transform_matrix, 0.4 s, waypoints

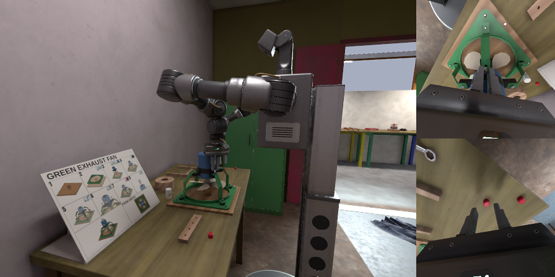R 454 -486 62, -16 14 -98, -65 -76 0, 36. L 342 55 180, 8 -13 -99, 84 55 0, 10. Base. Camera 51 950 459, 34 -93 -14, -94 -34 0
right matrix: 0.746 -0.645 -0.163 0.454 -0.630 -0.764 0.139 -0.486 -0.215 -0.001 -0.977 0.062; gripper: 0.036
left matrix: -0.541 0.837 0.084 0.342 0.827 0.547 -0.132 0.055 -0.157 -0.002 -0.988 0.180; gripper: 0.010
base: 0.000 0.000 0.000

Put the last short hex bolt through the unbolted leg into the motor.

right matrix: 0.746 -0.645 -0.164 0.454 -0.630 -0.764 0.140 -0.487 -0.215 -0.001 -0.977 0.061
left matrix: -0.539 0.838 0.084 0.343 0.827 0.546 -0.133 0.054 -0.157 -0.002 -0.988 0.175; gripper: 0.007
